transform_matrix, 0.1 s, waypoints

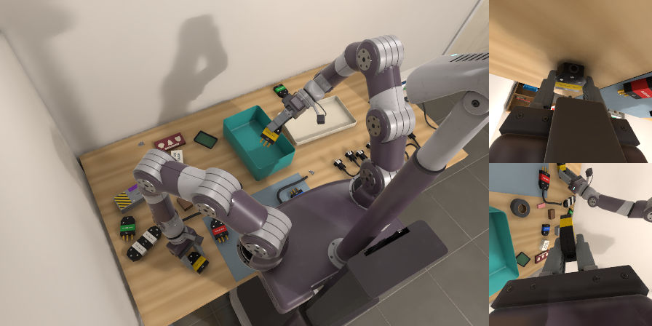R 393 -40 1136, -8 84 -53, -36 47 80, 23. L 205 334 825, -45 -19 -87, 42 -91 -2, 49. Base. Camera -182 441 2044, 45 -31 -84, -47 -88 7
right matrix: -0.931 -0.357 -0.079 0.393 -0.254 0.475 0.843 -0.040 -0.263 0.805 -0.532 1.136; gripper: 0.023
left matrix: 0.787 0.419 -0.453 0.205 0.371 -0.908 -0.195 0.334 -0.493 -0.015 -0.870 0.825; gripper: 0.049
base: 0.000 0.000 0.000

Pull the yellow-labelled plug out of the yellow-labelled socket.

right matrix: -0.931 -0.357 -0.079 0.393 -0.253 0.473 0.844 -0.040 -0.263 0.805 -0.531 1.135; gripper: 0.000
left matrix: 0.788 0.419 -0.452 0.205 0.372 -0.908 -0.193 0.333 -0.491 -0.016 -0.871 0.823; gripper: 0.039
base: 0.001 0.001 -0.002
